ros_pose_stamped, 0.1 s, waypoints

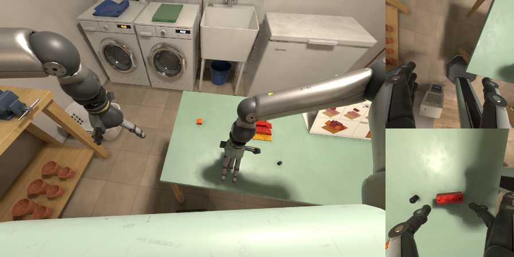R 396 -179 875, 0 0 -100, -98 21 0, 75, tips 0 -47 145, 23 101 131, 0 46 147, -23 100 131. L 421 243 1059, 0 0 -100, 0 -100 0, 126, tips 0 76 145, 23 -74 147, 0 -74 147, -23 -74 147. Base. Camera 126 -2 1527, 56 -3 -83, -4 -100 0
right_pose: {position: {x: 0.3957, y: -0.1794, z: 0.8754}, orientation: {x: -0.630, y: 0.777, z: 0.000, w: 0.001}}
right_gripper: {position: 0.0754}
right_thumb: {thumb_x: 0.0000, thumb_y: -0.0475, thumb_z: 0.1451}
right_index: {index_x: 0.0230, index_y: 0.1010, index_z: 0.1307}
right_middle: {middle_x: 0.0000, middle_y: 0.0456, middle_z: 0.1467}
right_ring: {ring_x: -0.0230, ring_y: 0.1005, ring_z: 0.1311}
left_pose: {position: {x: 0.4215, y: 0.2430, z: 1.0592}, orientation: {x: 1.000, y: 0.000, z: -0.001, w: 0.001}}
left_gripper: {position: 0.1261}
left_thumb: {thumb_x: 0.0000, thumb_y: 0.0757, thumb_z: 0.1449}
left_index: {index_x: 0.0230, index_y: -0.0740, index_z: 0.1465}
left_middle: {middle_x: 0.0000, middle_y: -0.0740, middle_z: 0.1465}
left_ring: {ring_x: -0.0230, ring_y: -0.0740, ring_z: 0.1465}
base: {forward: 0.0000, left: 0.0000, turn_left: 0.000}

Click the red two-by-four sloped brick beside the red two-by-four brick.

right_pose: {position: {x: 0.3958, y: -0.1792, z: 0.8713}, orientation: {x: -0.636, y: 0.772, z: 0.000, w: 0.001}}
right_gripper: {position: 0.0761}
right_thumb: {thumb_x: 0.0000, thumb_y: -0.0473, thumb_z: 0.1450}
right_index: {index_x: 0.0230, index_y: 0.1032, index_z: 0.1285}
right_middle: {middle_x: 0.0000, middle_y: 0.0460, middle_z: 0.1467}
right_ring: {ring_x: -0.0230, ring_y: 0.1024, ring_z: 0.1288}
left_pose: {position: {x: 0.4213, y: 0.2419, z: 1.0594}, orientation: {x: 1.000, y: 0.000, z: 0.000, w: 0.000}}
